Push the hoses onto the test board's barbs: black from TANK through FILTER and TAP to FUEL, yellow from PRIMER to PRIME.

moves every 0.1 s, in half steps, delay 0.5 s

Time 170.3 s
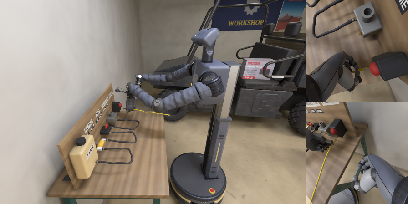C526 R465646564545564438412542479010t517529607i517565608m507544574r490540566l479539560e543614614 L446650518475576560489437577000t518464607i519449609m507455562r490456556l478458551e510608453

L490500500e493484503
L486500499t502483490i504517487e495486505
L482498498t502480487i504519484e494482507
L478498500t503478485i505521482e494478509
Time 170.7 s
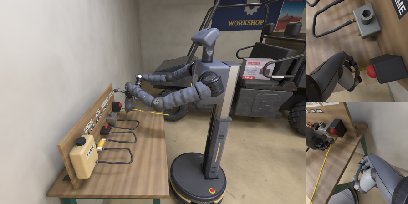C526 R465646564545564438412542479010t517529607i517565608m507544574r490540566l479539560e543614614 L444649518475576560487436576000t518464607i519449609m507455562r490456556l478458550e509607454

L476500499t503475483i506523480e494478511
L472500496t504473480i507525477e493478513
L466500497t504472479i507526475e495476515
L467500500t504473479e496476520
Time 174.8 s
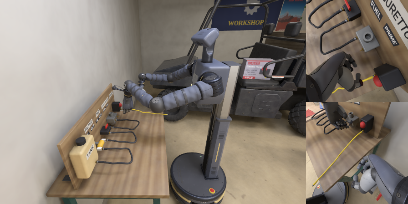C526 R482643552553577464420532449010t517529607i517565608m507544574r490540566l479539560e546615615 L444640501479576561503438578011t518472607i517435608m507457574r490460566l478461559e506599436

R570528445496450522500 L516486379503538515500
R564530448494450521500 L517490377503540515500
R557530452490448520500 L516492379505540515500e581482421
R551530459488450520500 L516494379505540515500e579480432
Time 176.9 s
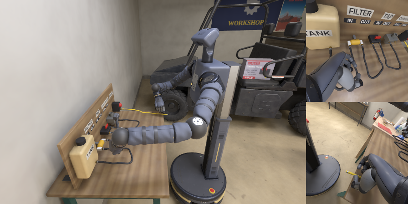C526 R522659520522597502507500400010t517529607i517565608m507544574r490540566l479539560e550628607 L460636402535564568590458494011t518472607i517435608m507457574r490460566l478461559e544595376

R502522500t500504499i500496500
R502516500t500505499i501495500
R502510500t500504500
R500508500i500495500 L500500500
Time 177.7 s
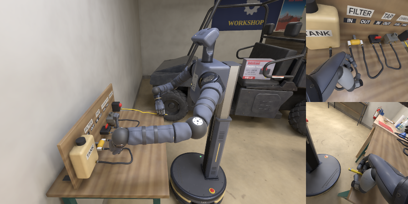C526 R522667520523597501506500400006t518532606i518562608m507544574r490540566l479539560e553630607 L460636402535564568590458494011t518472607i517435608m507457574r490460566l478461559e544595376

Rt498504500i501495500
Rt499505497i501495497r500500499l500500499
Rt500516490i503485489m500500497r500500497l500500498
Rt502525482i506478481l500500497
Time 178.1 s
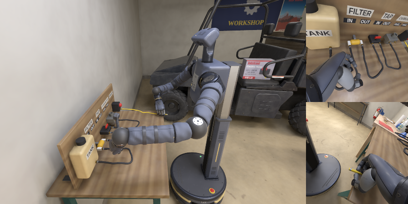C526 R523667520522597502506500400002t519534606i518557608m507544574r490540566l479539560e553630607 L460636402535564568590458494011t518472607i517435608m507457574r490460566l478461559e544595376

R498498500t502526481i506476480m500500497r500500497
R497488495498502498500m500500497r500500497l501500497
R495476485499508494500t501524484i505478483m500500497r500500497
R493468472500518490500t501520487i504481486m500500497r500500497l501501498
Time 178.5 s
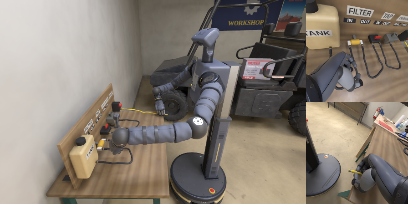C526 R523667520522597502506500400000t519535607i519554609m507544574r490540566l479539560e553630607 L460636402535564568590458494011t518472607i517435608m507457574r490460566l478461559e545595376

R490462457499530485500t500517490i503484489m500500497r500500497l500500498
R487458444500540482500t500513493i503487492m500500497l500500498
R484458436500548482500m500500497r500501497l500500498
R481460433501552486500m500500497l500501498
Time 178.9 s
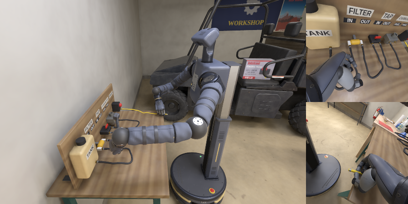C526 R522667520523597501505500400000t520537605i519553607m507544570r490540562l479539557e552630607 L460636402535564568590458494011t518472607i517435608m507457574r490460566l478461559e545595376

R479464434500554490500
R475466440502556492500t500515492i503486491m500501498r499501499l500501499
R472468445504556493500l500501499
R469470451505556495500r499501499
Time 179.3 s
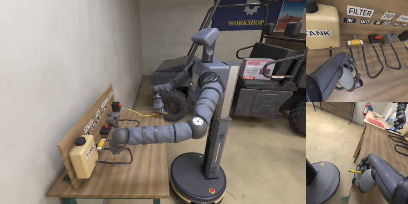C526 R521659511533594495484501401000t520537606i519553608m507544567r491540559l479539554e548631602 L460636402535564568590458494011t518472607i517435608m507457574r490460566l478461559e545595376

R466474454505556495500t501517489i504483488r500502499l500501499
R464478458506556493500t501520487i504481486
R460480465507556493500t502522485i505479484
R457482469507554493500t501520487i504481486
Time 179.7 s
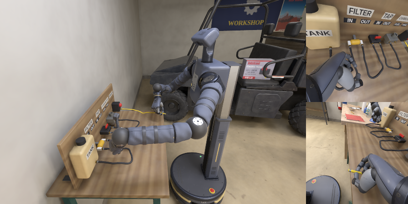C526 R516651496536591482447504415000t519536606i519553608m507544564r490541557l479541552e544634593 L460636402535564568590458494011t518472607i517435608m507457574r490460566l478461559e545595376

R457486473506554491500t502522485i505479484e466484448
R456490477506556491500t501519488i504482487m500500499r500501499e449462467
R454492485506556489500t500515492i503486491e441444478
R451494488504554489500e443438480
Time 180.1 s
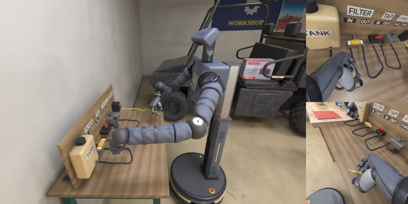C526 R508645486531591471417510445000t519537606i519553608m507545563r490543556l478542551e539637580 L460636402535564568590458494011t518472607i517435608m507457574r490460566l478461559e545595376

R451494490503552486500t501518489i504484488e451442478
R452498494503552486500t501517489i504484488e458448473
R449500498501554486500t500514492i503487491e464452474
R449502502499554485500i503487492e470452478
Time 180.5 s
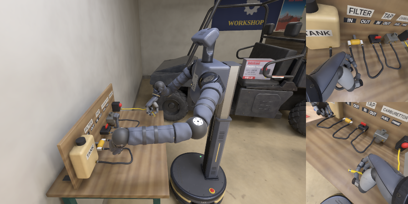C526 R499642479523591464403518484000t519537606i519553608m507545563r490543556l478542551e531633569 L460636402535564568590458494011t518472607i517435608m507457574r490460566l478461559e545595376

R448504504499554485500r499500500e471448482
R447504508497554485500e477456481
R447506510493554484500t500515491i503486490m500500501e488476479
R449510512491552484500e489478482
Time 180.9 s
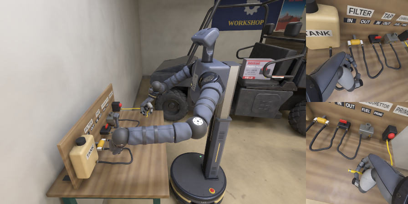C526 R488641477516590459407527523000t519537606i519553608m507545562r490544555l478542551e521620564 L460636402535564568590458494011t518472607i517435608m507457574r490460566l478461559e545595376

R448512516491552486500t501518489i504483488e493486484
R449512518490552488500t501520487i504481486e497496483
R451516521488552489500t502523485i505479484e501504484
R451516523486552491500t502525482i505477481
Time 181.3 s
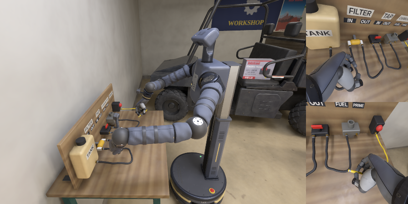C526 R476642477508588453427538557000t519536606i519553608m507545562r490544555l478542551e515610560 L460636402535564568590458494011t518472607i517435608m507457574r490460566l478461559e545595376

R452516523484552491500t503527480i506476479
R454518523486550491500e501498494
R457516520487542495500e492484498
R460512516490532498500t503525482i506477481e491480502
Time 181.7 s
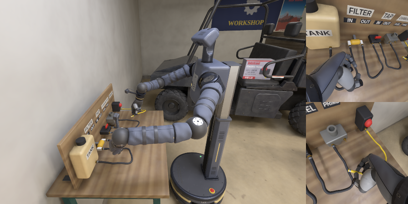C526 R464644480498584445459549577000t519537606i519553608m507545563r489543555l478542551e513608556 L460636402535564568590458494011t518472607i517435608m507457574r490460566l478461559e545596376

R469508512492520498500t502522486i505480485m500501499e492482498
R476502505496508499500t501518489i504483488m500501498r500501499l500501499e493482494
R485500501498502500500t500513492i503487492e493484494
R492498500e494486499
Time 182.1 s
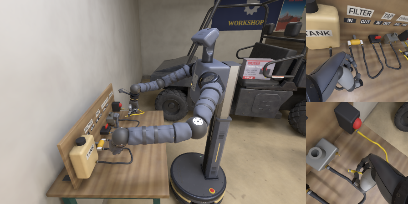C526 R453648485481578440495560580000t519537606i519553608m507545563r489543555l478542551e514608553 L460636402535564568590458494011t518472607i517435608m507457574r490460566l478461559e545595376

Rt500514492m500499501r500499500l500499500
hold
hold
hold
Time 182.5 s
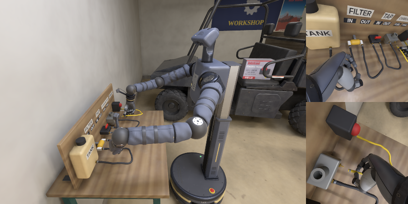C526 R446649487472575440509564576000t519537606i519553608m507546562r489544555l478542550e512604553 L460636402535564568590458494011t518472607i517435608m507457574r490460566l478461559e545595376

R498502502502510502500e500496502
R496502501501518506500
R496502499500520508500e498494502
R496502499500518508500
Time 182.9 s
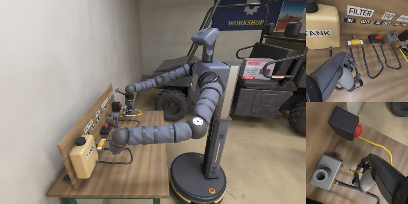C526 R445649487472575440509564576000t519537607i519553608m507545562r490543555l477542550e511602553 L460636402535564568590458494011t518472607i517435608m507457574r490460566l478461559e545595376

R494500501499512506500
R494502501500504502500e496490497
R494500501e493482496
R492498500e495484497
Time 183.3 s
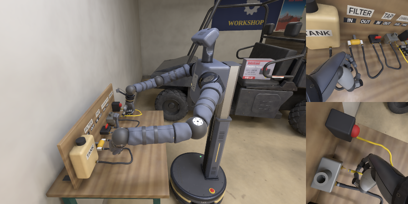C526 R444650487465574443513564575000t519537607i519553608m507545562r490543555l477542550e511602553 L460636402535564568590458494011t518472607i517435608m507457574r490460566l478461559e545596376

R492500500e497490495
R492500500e497486495
R487498502t500515491i503485490r500500501l501500501e495484493
R483498503t501518489i504483488e496484491
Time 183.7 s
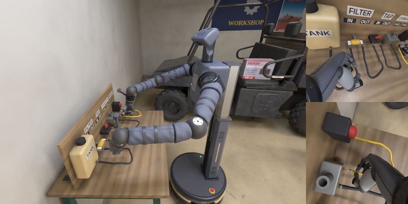C526 R442650487459573446516565574000t519537607i519553608m507545562r490543555l477542550e511601553 L460636402535564568590458494011t518472607i517435608m507457574r490460566l478461559e545595376

R479500504t502521487i505481486e496484489
R474500507t502523484i505479483e497484487
R472500507t503525482i506477481e497484485
R468500508t503527480i506475479e497484483
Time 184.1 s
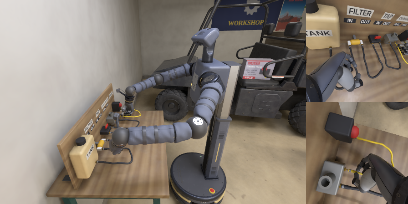C526 R441650487459573446517565574000t519537607i519553608m507545562r490543555l477542550e510598552 L460636402535564568590458494011t518472607i517435608m507457574r490460566l478461559e545595376

R465500509
R465500511
R467502510
hold
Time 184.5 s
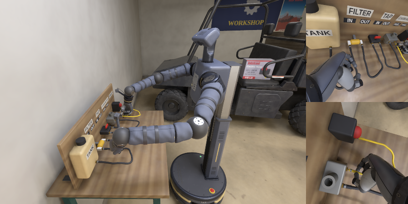C526 R439650486459573445516565574000t519537606i519553608m507545562r490543556l478542551e509595550 L461636402534564568591458494011t518472607i517435608m507457574r490460566l478461559e545595376

R474500509
hold
R476500509
R484502507
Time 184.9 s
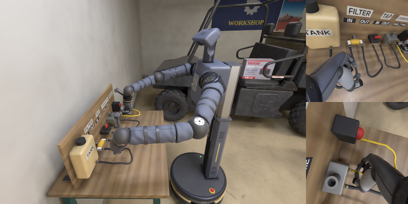C526 R437649486459573445517565574000t518539606i519555608m507545562r490543556l478542551e509593548 L461635402534565568591458494011t518472607i517435608m507457574r490460566l478461559e545596376

R493502507
R499502506
R503500505
R504500503
Rt503524481
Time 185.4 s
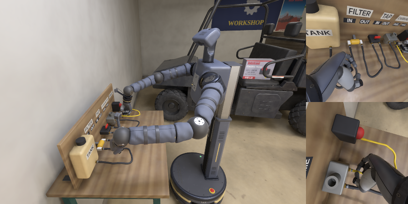C526 R437649486459573445516565574000t518539606i519555608m507545562r490543556l478542551e509593548 L461635402534565568591458494011t518472607i517435608m507457574r490460566l478461559e545596376

Rt502518487i504481486m500499503r500499502l500499501
R500500502t500503496i501496496m500498507r500499504l501499503
Rt499492501i499509499m499499507r500497507l501497506
Rt499490501i499511500m499498508r500498508l501498507
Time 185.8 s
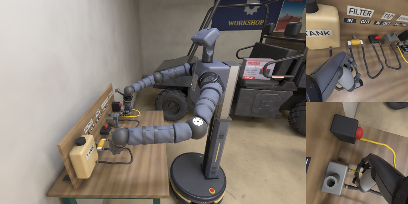C526 R438649487458573446516565574000t518539606i519555608m507545562r490543556l478542551e509593551 L460636402535564568590458494011t518472607i517435608m507457574r490460566l478461559e544596376

Rt499490501i498512500m499500506
Rt500495500i499505500r500501503
Rt500499500m500501502r500500502l500500501
Rt500501500i500498501r500500501
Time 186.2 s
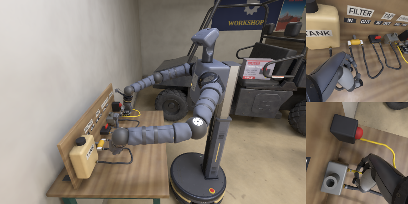C526 R438650487459573446517565574000t519538606i519555608m507544565r490542558l478541552e509593550 L460636402535564568590458494011t518472607i517435608m507457574r490460566l478461559e544596376

hold
R498500500
Ri500499500
hold
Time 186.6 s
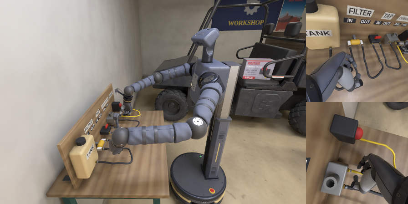C526 R438650487459573446517565574012t517528607i517567607m506543573r490540565l478539559e509593551 L460636402535564568590458494011t518472607i517435608m507457574r490460566l478461559e545596376

hold
R503494505 L509496496501496504500
R508486510 L519490488502490511500
R519476518502498500500 L538480475502478519500
R529468526505492503500 L555470468503470525500
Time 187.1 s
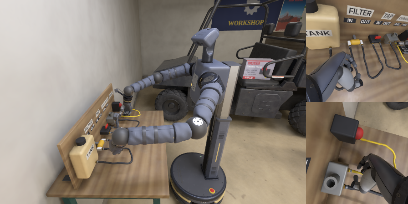C526 R438650487459573446516565574011t517529607i517565608m506543574r490540566l478539559e509593550 L460636402535564568590458494011t518472607i517435608m507457574r490460566l478461559e545596376

R541462539511484508500 L569462463503464533500
R551460551516474511500 L572458466503462537500
R559462563521466517500e507470595 L561464472501464535500
R563466570525460519500 L546476475500466531500e579410502
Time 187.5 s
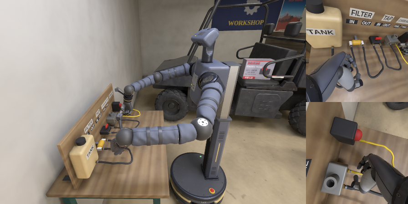C526 R439648488459573446516565575010t517529607i517565608m506543574r490540566l478539559e509593552 L462635400527565570593463499011t518472607i517435608m507457574r490460566l478461559e549595373

R567470573524458523500 L529488479500474522500
R569472571522456525500 L515496487500484512500
R568472569519456526500 L507502493499492504500
R566472568516456530500
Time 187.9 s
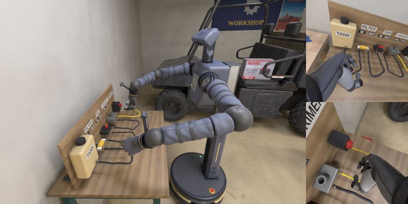C526 R448640497461576447500557582010t517529607i517565608m506543574r490540566l478539559e508591566 L476627392492567574596486523011t518472607i517435608m507457574r490460566l478461559e577576363

R564474566512456531500
R561478563510456533500e575486601
R554482556505456534500e590490602
R549486549502458531500
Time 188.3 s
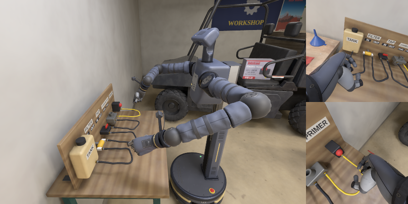C526 R463633513464577448464540585010t517529607i517565608m506543574r490540566l478539559e513584589 L480625389471565570592499539011t518472607i517435608m507457574r490460566l478461559e590563363

R539490539500462529500
R529494530499468526500
R518496520498476518500
R510498510498486510500
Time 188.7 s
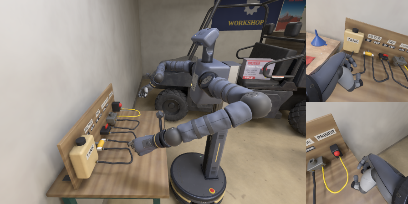C526 R476627527463573443431519570010t517529607i517565608m506543574r490540566l478539559e527581612 L480625389470565570592500540011t518472607i517435608m507457574r490460566l478461559e590563363

R504500503499494506500
hold
hold
hold
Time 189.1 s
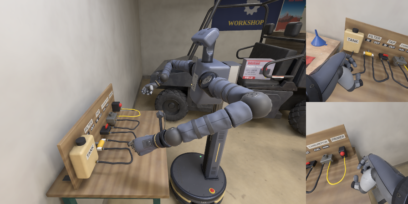C526 R484625535465566434413503549010t517529607i517565608m506543574r490540566l478539559e547582628 L480625389470565570592500540011t518472607i517435608m507457574r490460566l478461559e590563363

R500500502
hold
hold
hold
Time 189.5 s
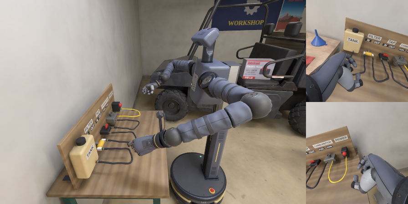C526 R485625536465564432411500545010t517529607i517565608m506543574r490540566l478539559e553582631 L480625389470565570592500540011t518472607i517435608m507457574r490460566l478461559e590563363

hold
hold
hold
hold
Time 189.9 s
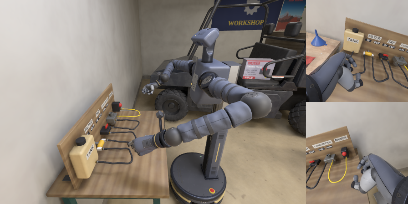C526 R485625536465564432411500545010t517529607i517565608m506543574r490540566l478539559e553582631 L480625389470565570592500540011t518472607i517435608m507457574r490460566l478461559e590563363

hold
hold
hold
hold
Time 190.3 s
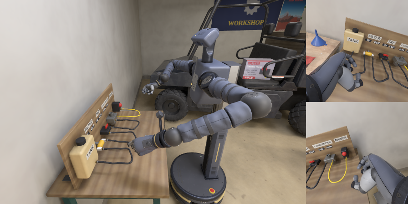C526 R485625536465564432411500545010t517529607i517565608m506543574r490540566l478539559e553582631 L480625389470565570592500540011t518472607i517435608m507457574r490460566l478461559e590563363

done
